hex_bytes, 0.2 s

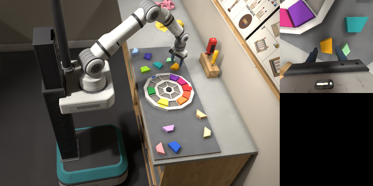R 324 1249 1437, 0 100 -1, -76 0 65, 59. Base. Camera 1311, 4 74 68, 100 -6 0

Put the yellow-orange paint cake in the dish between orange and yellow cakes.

7FC8008A080080080076B800800800
